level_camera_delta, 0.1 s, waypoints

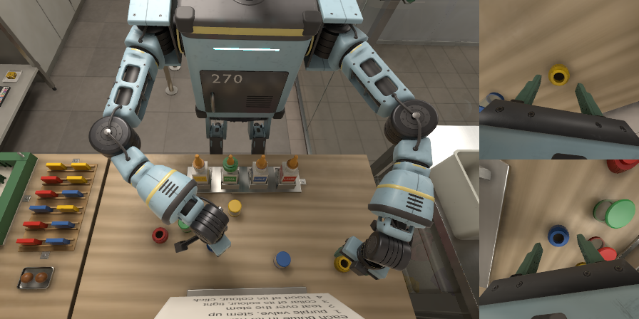R -47 804 155, -1 100 0, -66 -1 75, 68. L 363 801 97, 0 100 0, 78 -1 -63, 68. Base. Camera 863, 4 88 48, 100 -4 0

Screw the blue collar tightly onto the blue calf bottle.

R501527500500501500500 L500499500500500500500 B500500500
